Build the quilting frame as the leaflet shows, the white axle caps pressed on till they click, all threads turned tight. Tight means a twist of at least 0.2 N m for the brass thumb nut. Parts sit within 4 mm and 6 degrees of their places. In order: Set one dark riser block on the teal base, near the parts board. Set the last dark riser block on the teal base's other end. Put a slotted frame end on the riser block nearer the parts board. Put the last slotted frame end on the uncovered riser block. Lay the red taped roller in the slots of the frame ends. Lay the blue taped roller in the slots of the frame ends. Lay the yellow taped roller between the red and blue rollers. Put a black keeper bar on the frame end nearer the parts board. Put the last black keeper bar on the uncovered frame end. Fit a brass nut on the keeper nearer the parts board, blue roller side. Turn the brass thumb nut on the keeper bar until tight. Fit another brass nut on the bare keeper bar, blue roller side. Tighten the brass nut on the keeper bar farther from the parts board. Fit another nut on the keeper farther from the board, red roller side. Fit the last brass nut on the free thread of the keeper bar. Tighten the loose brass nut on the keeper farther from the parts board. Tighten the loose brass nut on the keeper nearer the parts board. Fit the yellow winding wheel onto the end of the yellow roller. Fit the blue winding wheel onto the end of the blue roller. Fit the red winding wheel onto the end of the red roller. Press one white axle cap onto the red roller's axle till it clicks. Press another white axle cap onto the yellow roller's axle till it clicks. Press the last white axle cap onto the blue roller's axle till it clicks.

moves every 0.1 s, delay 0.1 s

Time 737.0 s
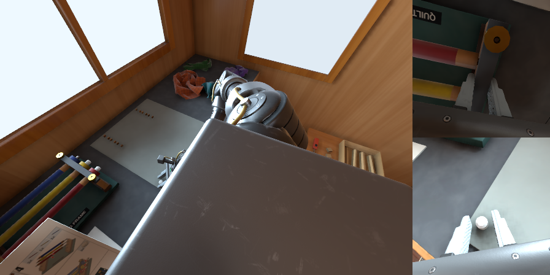C553 R447671318431571487482500598033e522591377 L335653245500600499452499412022e379561209 E436553

hold
hold
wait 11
R497491500498501500500
R494482502496503499500
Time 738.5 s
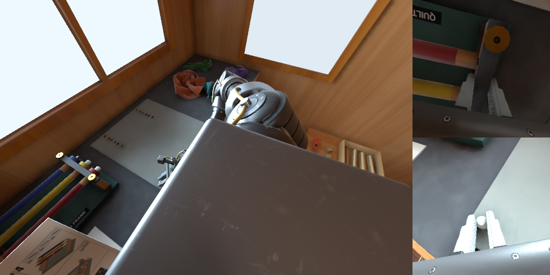C553 R447671318431571487482500598017e522590378 L335653245500600499452499412022e379561209 E436553

R486476505492507498500
R478477507487510498500
R473482508484511498500
R473488509483512497500
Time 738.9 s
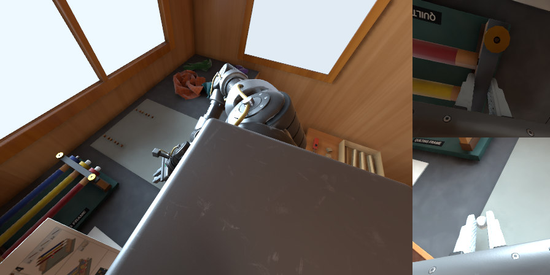C553 R442663319430570486490510599017e521585380 L335653245500600499452499412022e379561209 E436553

R473491509483512497500
R472492509483513497500
R472493509484512496500e481490501
R472493509484512496500e482491501
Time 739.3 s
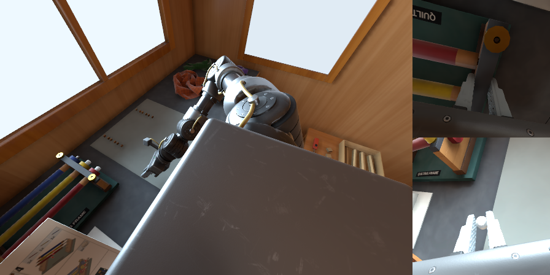C553 R432659323430569481507533594017e515580381 L335653245500600499452499412022e379561209 E436553

R473493509483512496500e484492500
R473494509483512496500
R473494509484512496500
R473494509484512496500
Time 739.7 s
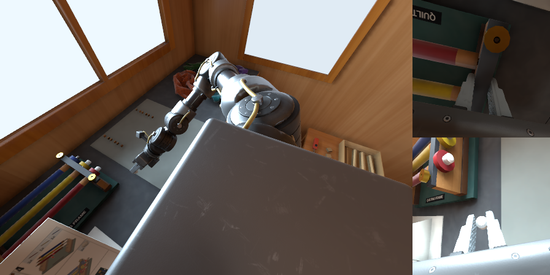C553 R419657327431568476526555580017e507577381 L335653245500600499452499412022e379562209 E436553

R473493509483512495500
R472493510483512495500
R473494509483512495500
R473494509484512495500
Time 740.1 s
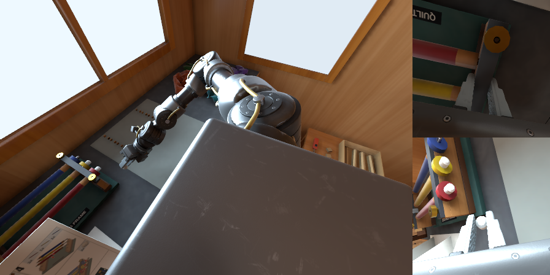C553 R408654331431566472541569560017e502577380 L335653245500600499452499412022e379562209 E436553

R473494509484512495500
R473494509484511494500e483498496
R472494509483512494500e482499495
R472494509484511494500e482500494
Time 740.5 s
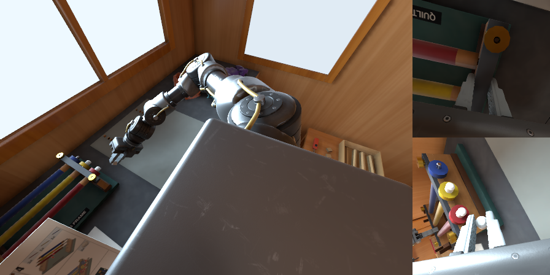C553 R399652334431565468553576538017e497577379 L335653245499600499452499412022e379562209 E436553

R473495509484512494500e483503493
R473495510484511494500e483503493
R473495509483511494500
R472494509483511494500
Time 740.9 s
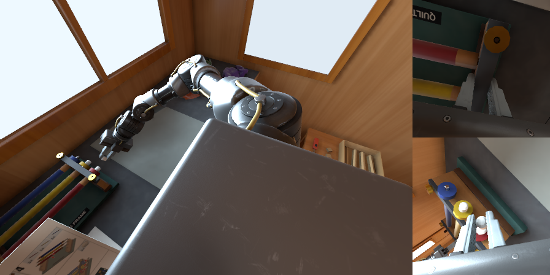C553 R386649338431563464565576508017e488577376 L335652245499600499452499412022e379561209 E436553

R473495509484511493500
R473496509484511493500
R473496509484511493500
R474497509484510493500
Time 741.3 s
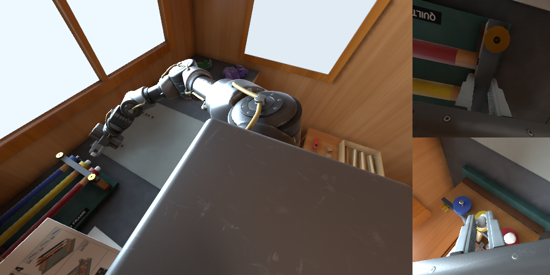C553 R375647342431560460571568481017e480579371 L335652245500600499452499412022e379561209 E436553

R477498508486509493500
R481498506489507495500
R489499503494504497500
R496499501498502499500
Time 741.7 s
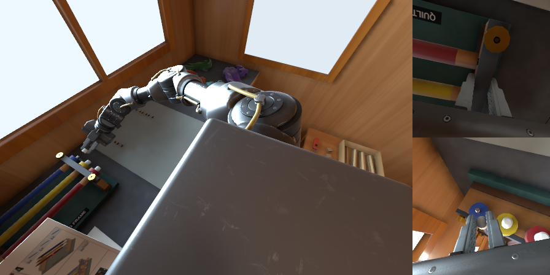C553 R367647345431559457573557462017e473581366 L335652246500600499452499412022e379561209 E436553

R500500501
hold
hold
hold
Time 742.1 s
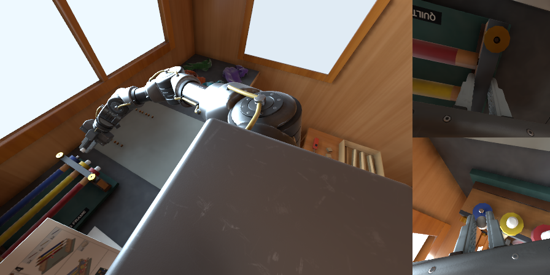C553 R366647345431559457573556460017e473581366 L335652245500600499452499412022e379561209 E436553

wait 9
R497503500
R493508499
R489512498
R487514498
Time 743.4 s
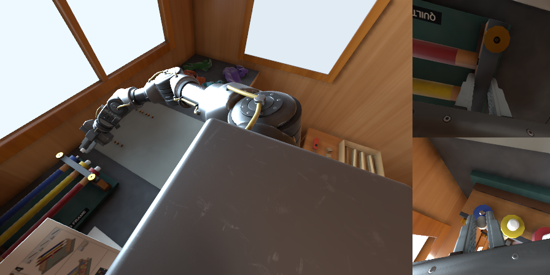C553 R365649345431559457573556461017e470582363 L335652245500600499452499412022e379561209 E436553

R489511498
R492508498
R495504499
R498502499
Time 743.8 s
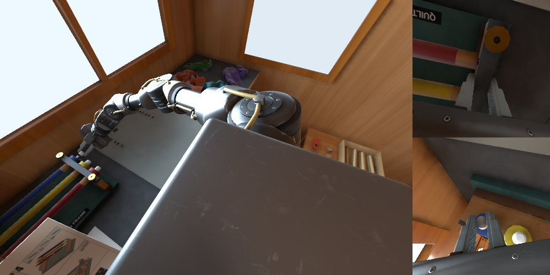C553 R361652344431559457573556461017e466584359 L335652246500600499452499412022e379561209 E436553

R498500497
R498500496
R497500494
R497500494
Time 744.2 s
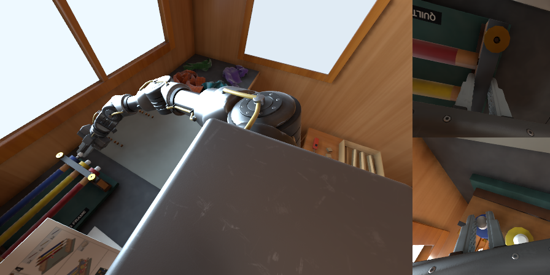C553 R360653343431559457573556461017e465584358 L335652245500600499452499412022e379561209 E436553

hold
hold
hold
hold
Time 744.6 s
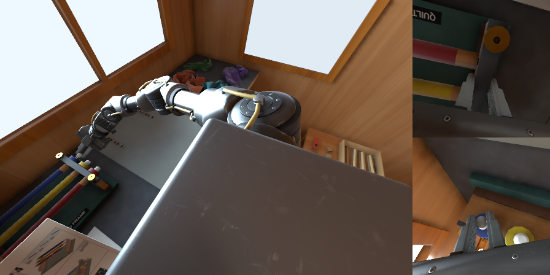C553 R359653342431559457573556461017e464585358 L334652245500600499452499412022e379561209 E436553

hold
R498500497
R496500494 L501500501
R495500491 L502500503
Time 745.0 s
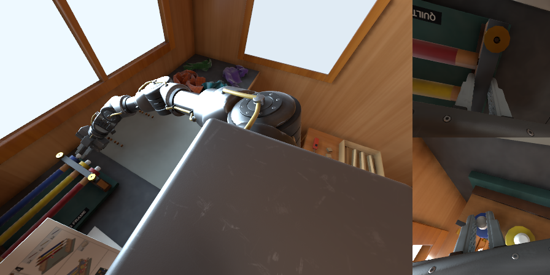C553 R359653341431559457573556461017e464585357 L335652245500600499452499412022e379561209 E436553

R494500490 L503500505
R493500487 L504500508
R491500484 L506500510
L506500511
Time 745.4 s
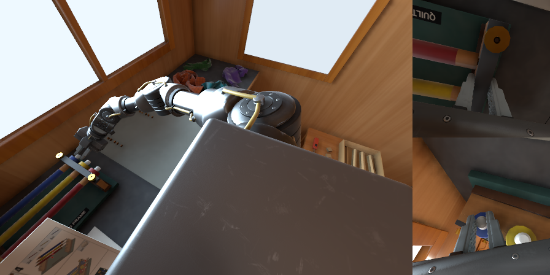C553 R358653340431560459573556460017e463585357 L334652245499600499452499412022e379562209 E436553

hold
hold
R494500489 L504500508
R496500493 L502500505
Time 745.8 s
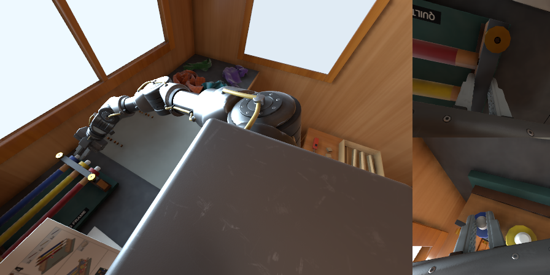C553 R358653340431560459573556460017e464584357 L334652245499600498452498412022e379561209 E436553

R498500497 L501500503
R500500500 L500500501
R501500502
R501500503
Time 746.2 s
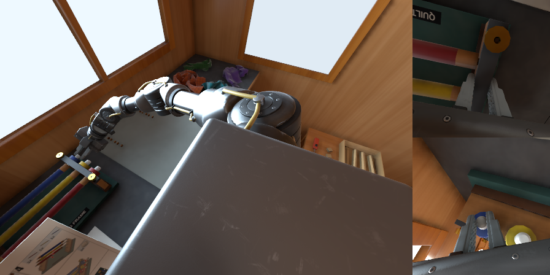C553 R359653341431559457573556461017e464585357 L335652246499600499452498412022e379561209 E436553

R501500503
R501500503
R501500503
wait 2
R501500503500500500516 L500500501501500499518
L500500500
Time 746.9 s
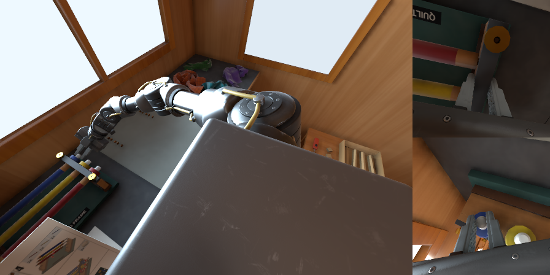C553 R359653341431559457573556461017e464585357 L335652246499600499452499412022e379561210 E436553

hold
R501500501
hold
L501500500501500500500
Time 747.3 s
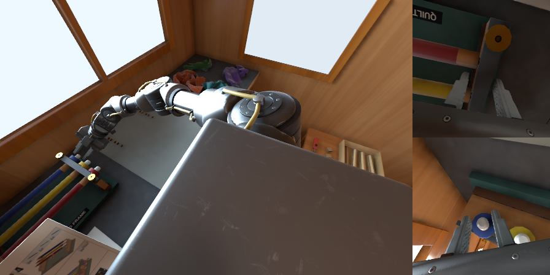C553 R359653341431559457573556461033e464585357 L335652246500600499452499412040e379561209 E436553

hold
L500499500
hold
hold
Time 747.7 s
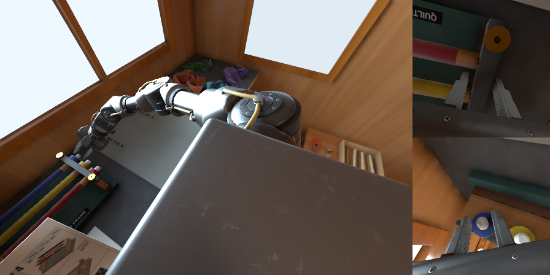C553 R359653342431559457573556461033e464585357 L335652246500600500452500412040e379561209 E436553

hold
R505495503 L500491499
R511490507 L500482499
R518483511 L500471500
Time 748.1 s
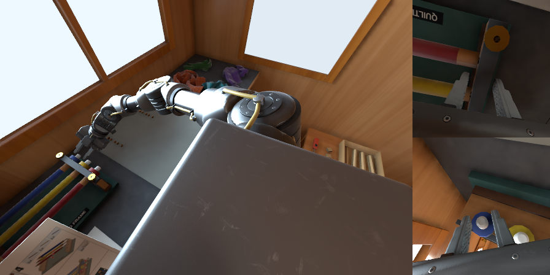C553 R360652342431559457573556461033e465585358 L335650246500600500452500412040e379561208 E436553

R521477513e525485524 L501465501
R521467513e526477527 L501455500e496465493
R518461511500500500540 L501452500500500500540e497460492
R514465507500500500540 L500458499e499466494
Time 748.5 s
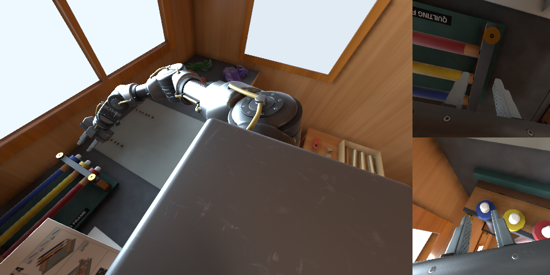C553 R368642347431559457572557461033e474579367 L335636246500600500452500412040e377551205 E436553

R509473505500500500540 L500470499e501476498
R504487502500500500534 L500485499e502486501
Le501495501
hold
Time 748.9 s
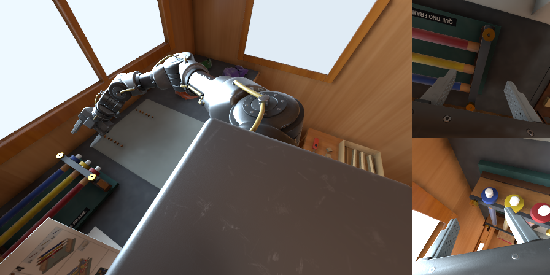C553 R371633349431559458572557460080e480572373 L335625246500600500452500412080e377540203 E436553

hold
hold
hold
hold
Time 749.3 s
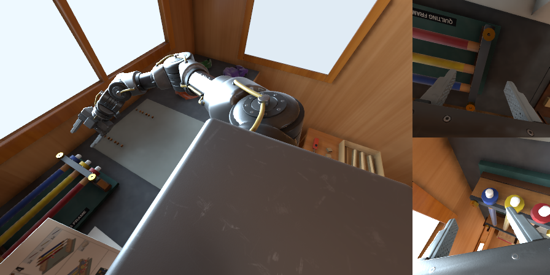C553 R371633349431559458572557460080e480572373 L335625246500600500452500412080e377540203 E436553

hold
hold
hold
hold
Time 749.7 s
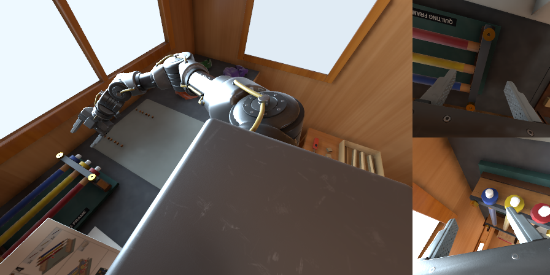C553 R371633349431559458572557460080e480572373 L335625246500600500452500412080e377540203 E436553

hold
hold
hold
hold
